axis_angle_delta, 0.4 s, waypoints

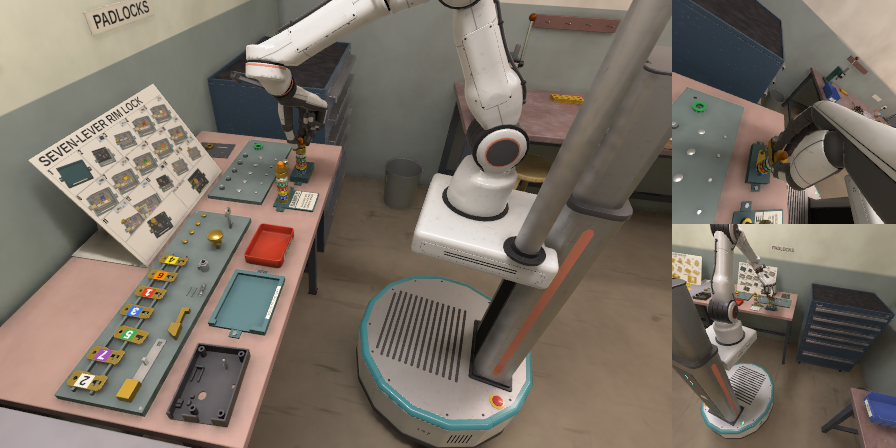R 576 -3 946, -1 -3 -100, -16 -99 3, 19, tips 22 46 176, 33 86 178, 9 87 177, -14 61 80, -31 59 72. Base. Camera 148 850 1443, 26 -72 -65, -93 -36 3

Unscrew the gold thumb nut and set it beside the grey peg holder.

position: -0.2 -0.1 0.0; rotation: 0.00 -0.01 1.00 46.6; gripper: 0.5; thumb: -0.1 1.0 -0.3; index: -0.1 -0.4 -0.1; middle: 0.0 -0.4 -0.2; ring: 0.0 0.0 0.0; little: 0.1 0.0 0.0
base: 0.0 0.0 0.0
